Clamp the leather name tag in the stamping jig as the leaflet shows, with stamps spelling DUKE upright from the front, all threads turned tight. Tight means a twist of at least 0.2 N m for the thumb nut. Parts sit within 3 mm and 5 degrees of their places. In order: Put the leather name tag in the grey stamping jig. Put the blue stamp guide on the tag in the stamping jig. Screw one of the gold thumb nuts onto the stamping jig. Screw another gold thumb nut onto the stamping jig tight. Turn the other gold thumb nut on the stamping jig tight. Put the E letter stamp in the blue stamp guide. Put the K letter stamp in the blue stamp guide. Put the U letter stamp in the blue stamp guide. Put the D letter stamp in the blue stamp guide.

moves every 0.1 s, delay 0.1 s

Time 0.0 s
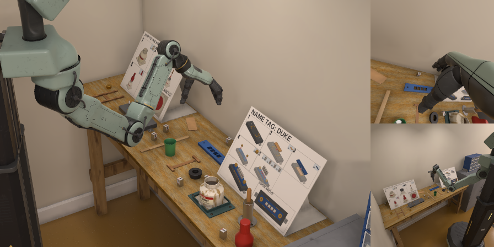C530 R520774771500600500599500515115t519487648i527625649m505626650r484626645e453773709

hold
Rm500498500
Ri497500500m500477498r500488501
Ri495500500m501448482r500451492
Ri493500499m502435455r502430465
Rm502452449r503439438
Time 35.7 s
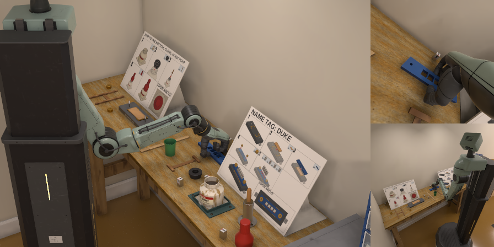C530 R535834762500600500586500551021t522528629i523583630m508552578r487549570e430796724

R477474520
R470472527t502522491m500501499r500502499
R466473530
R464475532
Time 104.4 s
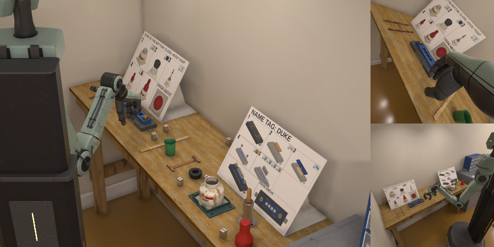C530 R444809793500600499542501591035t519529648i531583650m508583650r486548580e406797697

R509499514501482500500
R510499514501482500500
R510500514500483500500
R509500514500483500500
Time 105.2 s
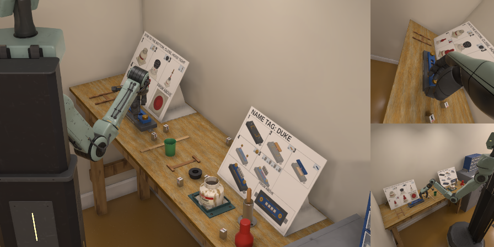C530 R452809805500600500487500599035t519529648i531583650m508583650r486548580e420789710

R509500514500482500500
R509500514500482500500
R509500514501483500500
R508502512501483500500
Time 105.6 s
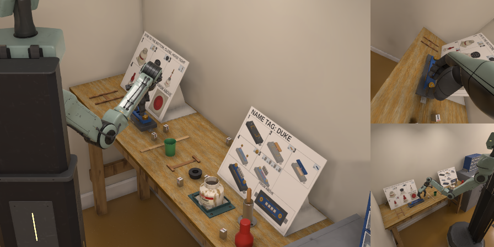C530 R456809812500600499460500592035t519529648i531583650m508583650r486548580e428780719

R507506510500483500500
R505509507500484500500
R503512505501485500500
R502514503501489500500
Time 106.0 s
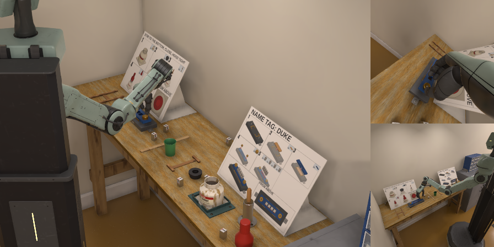C530 R459811817500600500438500578035t519529648i531583650m508583650r486548580e434771727

R501514502500493500500
R501513500500496499500
R500511500
R500507500
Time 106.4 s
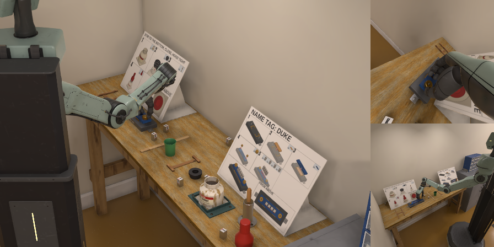C530 R459818818500600500428500569035t519529648i531583650m508583650r486548580e436767730

R500503500
hold
hold
R489498500503500504500
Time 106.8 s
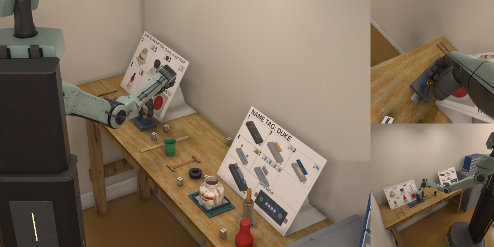C530 R459820818500600500428500569035t519529648i531583650m508583650r486548580e436767729

R479496500506500507500
R479497506505500505500t500501500
R484499513t500505500
R493499519t498506500
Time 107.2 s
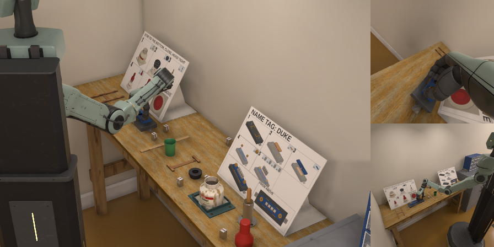C530 R452819819493600506429491569039t522525649i531583650m508583650r486548580e433771728

R502499520t496507500
R513499516t493504499
R519500507t494500500
R519500497t495496500
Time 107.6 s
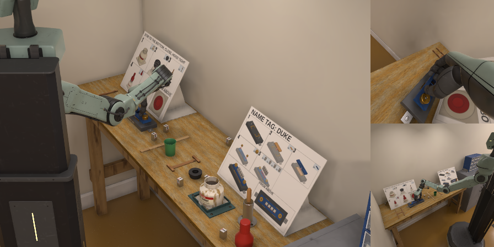C530 R454819826493600506428491569029t520535648i531583650m508583650r486548580e437762734

R517500490t497493501
R513501491t500491501
R510501495499500499500t502490501
R502501490497500496500t503494501
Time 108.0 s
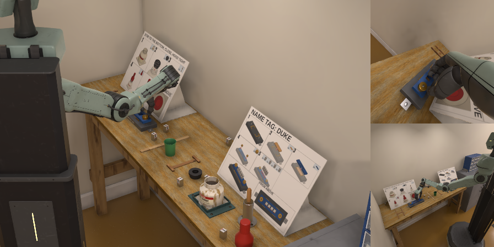C530 R460819824493600506428491569032t515532648i531583650m508583650r486548580e440761733

R494502482495500494500t503499500
R493503484495500495500t502501500
Rt501502500
hold
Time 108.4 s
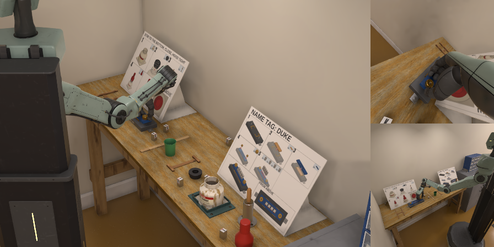C530 R459819818500600501428499569037t519527649i531583650m508583650r486548580e436767729

hold
Rt500502500i500498500m500498500
Rt500505500i500494500m500494500
Rt500506500
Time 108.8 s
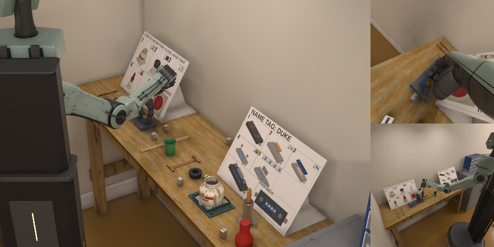C530 R460820818500600500428500569034t519529649i531582650m508582650r486548580e436767729

Rt500505500i500494500m500494500
Rt500500499i500494500m500494500
Rt500499500i500494500m500494500
Ri500494500m500494500
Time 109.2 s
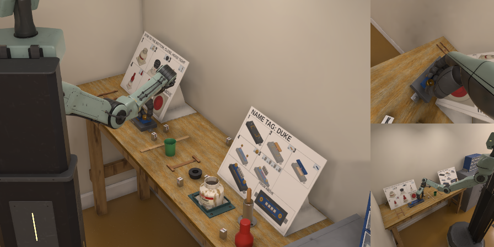C530 R460820817500600500428500569023t519532649i531574650m508574650r486548580e436767729

Ri500494499m500497499
Ri500494500m500500499
Rt500503500i500498500m500498499
Rt501516496i498494498m500492497r500500498
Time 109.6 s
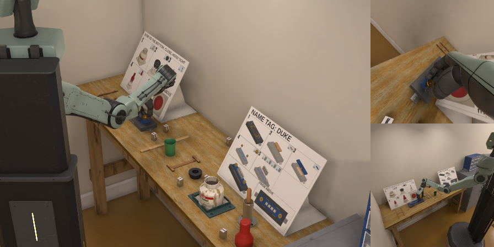C530 R459820818500600500428500569020t519531649i531569651m508572650r486548580e436767730

Rt503528492i497489495m499486495r500500496
R500500500500502500500t503529490i497487494m499485493
R500500500500513500500t503529490i497486494r500500496
R500500500500526500500r500500497
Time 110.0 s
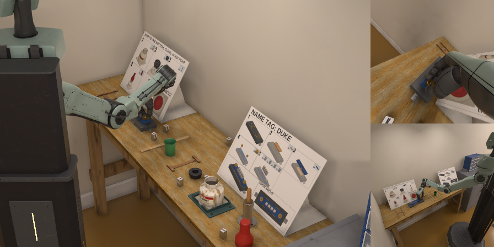C530 R459820817500600500431500572015t520535649i531568650m507570650r486548576e435770727

R500500500500532500500t503529490i497486495m500485493r500500497
R500500501500535500500r500501497
R500500501500536500500t506527491i498487495r500501497
R500500500500535500500r500501497
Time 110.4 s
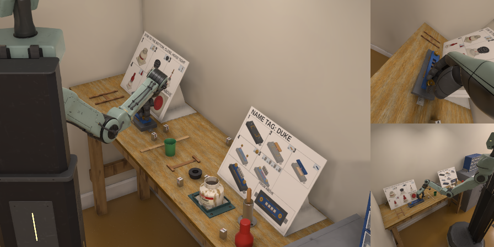C530 R459820818500600500467500594015t515535648i531567650m508571650r486549573e428779720

R501500500500535499500t511531489i497487495m498481491r500501497
R500500499500534499500t514534487i496486494m497478489
R500500499500534500500t516538485i496485493m497476488r500501498
R500500499500534500500r500502498
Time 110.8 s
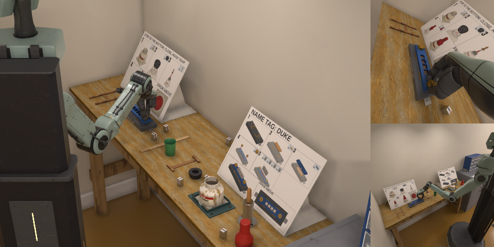C530 R459820818500600501520499598014t511536648i531565649m508572651r486550569e419787714

R499500500499533500500i495483492m501479489
R498500500499533500500t516536485i495482492
R499500500499534500500
R499500500499533500500i496480491m506484492
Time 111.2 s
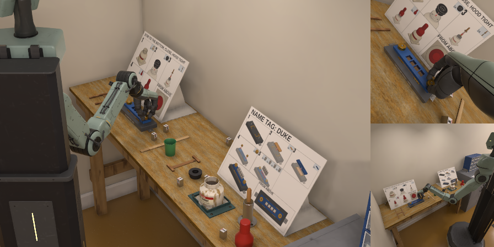C530 R460820818499600501565500576011t513538647i531568650m501567649r486552567e412788715

R499499501499522499500i493479491
hold
hold
R496500503499500501500t515535485
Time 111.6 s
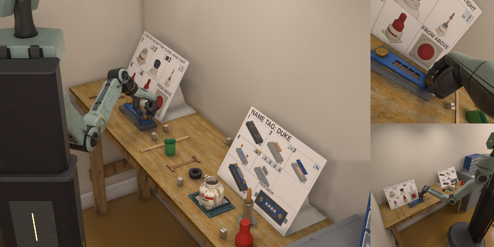C530 R461820817501600501586499551012t515538647i531572651m507566649r486552567e410787719

hold
R495500504t512529490i497480492m499488493
Rt505511498i499492498m500495498
Rt500499500i500501500m501500500
Rm501501500
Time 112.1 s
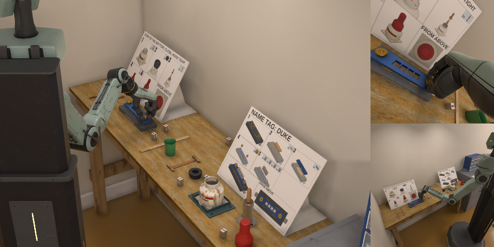C530 R461819817501600501586499550013t515537648i531572651m507566650r486552567e410786719

Ri499501500
Rt501500499m500500499
Rt501498499i499502499m500502499
Rt502494500i499506499m500508499r500499503
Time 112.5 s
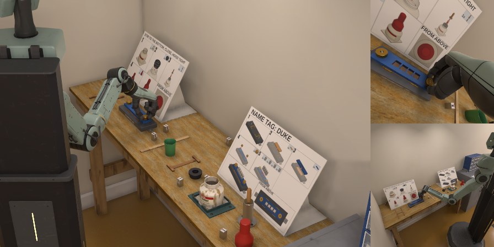C530 R460819817501600500587499550018t515535647i531575652m507569650r486552567e410786719

Rt504491501i499510498m501514499r500498506
Rt503493501i500508499m501514499r500499507
Rt502498501i501503500r500499507
R501500499t501502501m500502501r500499506
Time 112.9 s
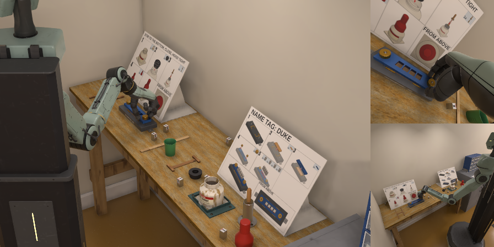C530 R459819818500600500586500551039t518527648i530584650m508586649r486550574e409786720

Rm500497501r500498505
Ri500499500
R500500500500498500500
R500500500500487500500m500499500
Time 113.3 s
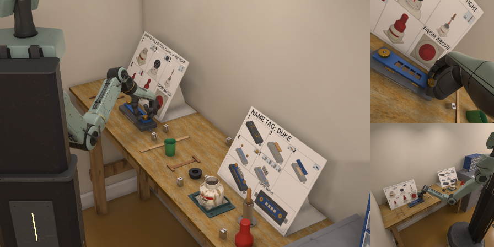C530 R460819818500600500586500551034t519530649i531583650m508583650r486548579e410786720

R499501500500474500500
R499500499500467501500
R500499500500466501500
R500500500501465500500i500497499
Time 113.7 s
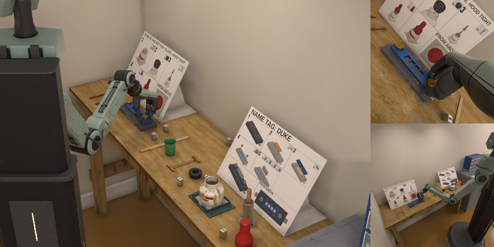C530 R459820818500600499554501584034t519530649i531583650m508582650r486548579e414788715

R500500500501466500500
R500500500500466501500
R500500500500465501500
R501499500501465501500
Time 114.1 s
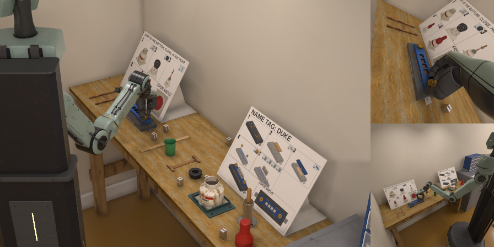C530 R459820818501600500511500599033t519530649i531582650m508582650r486548579e419786715

R500500500500465501500
R500500500500464501500
R500499500500464501500
R501499499500466501500
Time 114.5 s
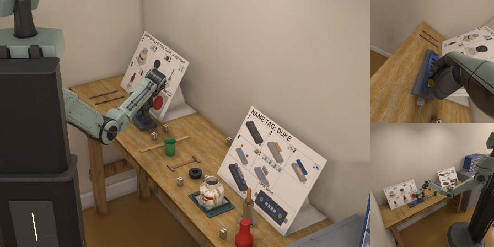C530 R459820818500600500458500591033t519530649i531582650m508582650r486548579e428779721

R500499500500470501500
R500499500500481500500
hold
hold
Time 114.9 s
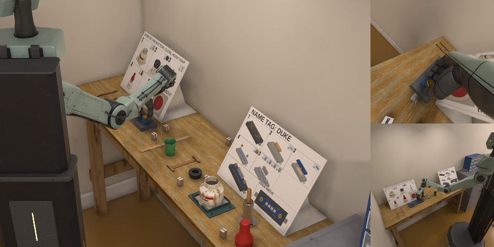C530 R459820818500600500428500569033t519530649i531582650m508582650r486548579e436767729

hold
Rt500503500i500499500m500498500
Rt500506500i500496500m500495500
Rm500495500
Rt500501500i500496500m500495500
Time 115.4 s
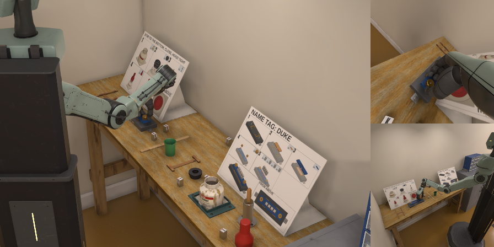C530 R460820818500600500428500570030t519532649i531581650m508580650r486548579e436767729

Ri500496500m500495500
Ri500496500m500495500
Ri500496500m500495500
Ri500495500m500495500
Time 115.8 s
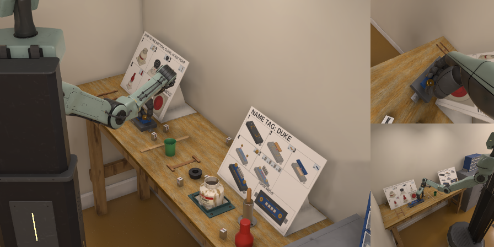C530 R460820818500600500428500570023t519532649i531575650m508574650r486548579e436767729

Ri500495500m500499500
Ri500495500
Ri500495500
Rt502517496i499495498m500492497r500500499
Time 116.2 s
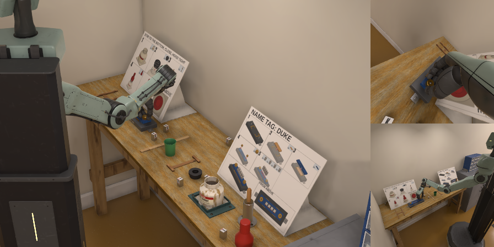C530 R459819818500600500428500570021t519532649i531570650m508572650r486548579e436767729

Rt503528491i498490495m499486494r500500496
Rt503527492
R499500500500502500500t503529490i497488495m499486493r500500496
R499499500500514500500t502528491r500500497
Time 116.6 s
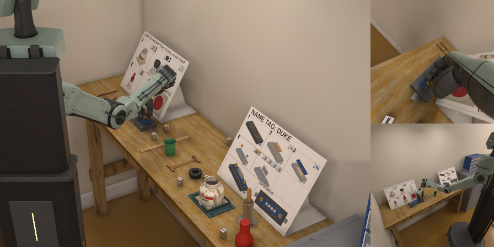C530 R460820817500600500428500570016t520535649i531569649m508570650r486548576e436767729

R500499501500526500500m500487494r500500497
R500500501500532500500t504529490m499486494r500501497
R500499500501532500500m499485493r500501497
R500499500501521500500t509527491i498490496m499485493r500501497
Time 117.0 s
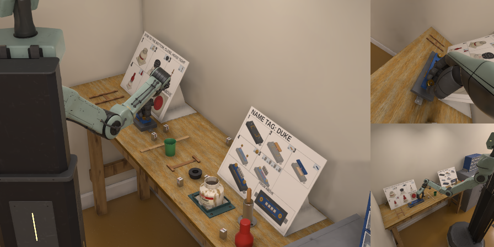C530 R459820817500600500461500592015t514536648i530568649m508571650r486549572e428779720

Rt512531489i498489495m499482491r500501497
Rt514534487i498487495m499480490
Rt515538485i497486494m498479489r500501498
Rr500502499
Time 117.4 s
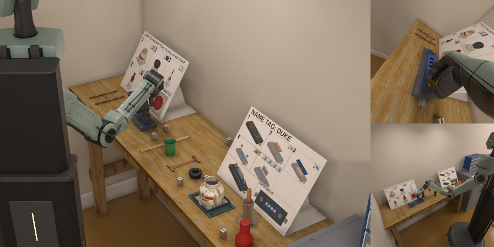C530 R459820818500600501472499596014t513536648i531567649m510572650r486550569e427781719

Rt515538485m497478489
R500500500500504500500m499479489
R500499501500512500500
R500499500500514500500t516537484i497484493m501482490
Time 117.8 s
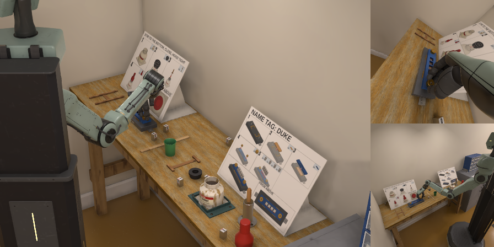C530 R460820817500600501476499597013t513537648i531568649m505569649r486552568e426782718

hold
hold
hold
R498499501499509500500t517536485i495482492m502483491
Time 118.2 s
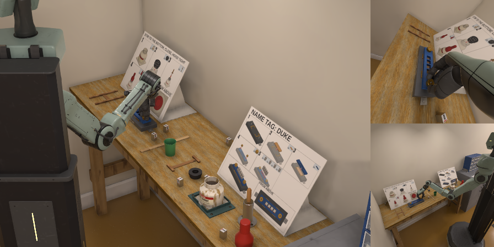C530 R460820817500600501485499599012t514537648i532568649m505569649r486552568e425783717

R498499501499515500500
R498499500500511500500
hold
Rt518537484m498481490
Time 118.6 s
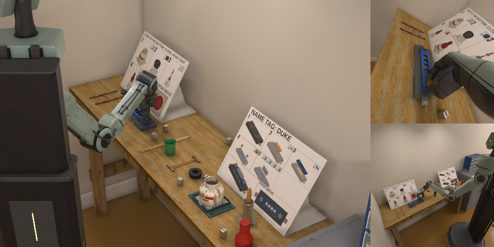C530 R460820818500600501499499600014t514537648i531570649m509570650r486552568e422785716

hold
R496500499499502500500
R496500499499508500500t519537484i496479491
R496499499500514500500
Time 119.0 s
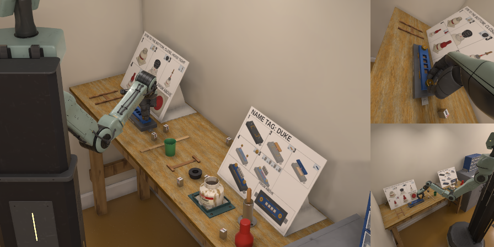C530 R460820818500600501505499600014t514537648i530570649m510570650r486552568e422785715

R496499499500511500500
Rt520538484
hold
hold
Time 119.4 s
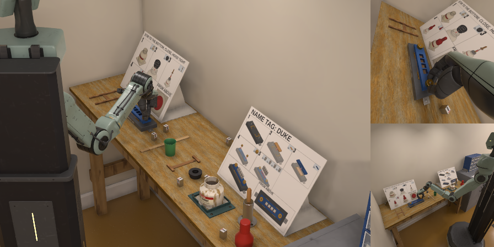C530 R461820818500600501513499599015t514537648i529571650m510570650r486552568e420786715

R496500500499508501500t522538484
R496500500499515501500
R495500499500511500500
hold
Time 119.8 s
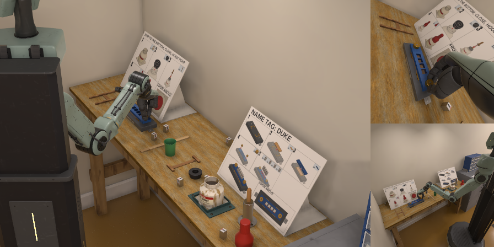C530 R461820818500600501525499597015t514536648i529571650m510570650r486552568e419787714

R495500500499502500500
hold
hold
R495500500500509501500t523539483m497480489
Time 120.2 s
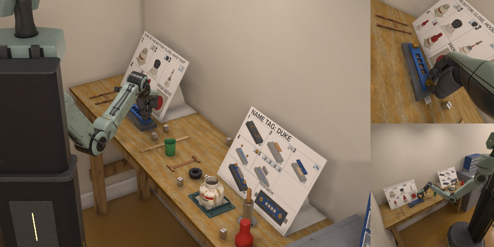C530 R461820818501600501527499596015t514536648i529571650m510570649r486552568e418787714

R495500500500515501500
R495500500499511500500
Rm494478488
hold
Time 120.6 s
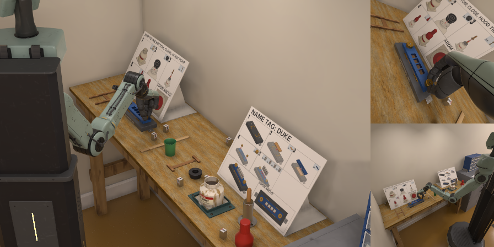C530 R461820818501600501540499592015t514536648i529571650m512570649r486552568e416788714

hold
R494500500500508501500i497477490m499486492
R492500502500515501500t507536485i498479492m500499500
R493500503500511500500
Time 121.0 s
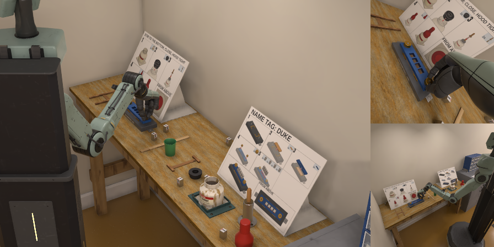C530 R461819816500600501550499586006t522538648i529575651m507552640r486552568e415788714

hold
hold
Ri497476491m500501501
R494501505500501501500
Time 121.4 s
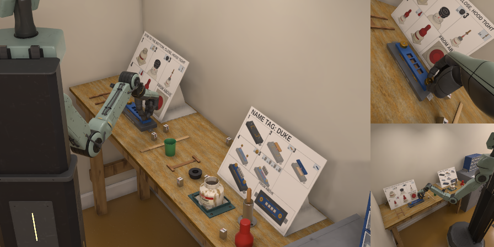C530 R461819816501600501553499585005t518540647i530575651m507553641r486552568e414788714

R494501505500507501500
R494501505500513501500
R494501505500509501500
hold
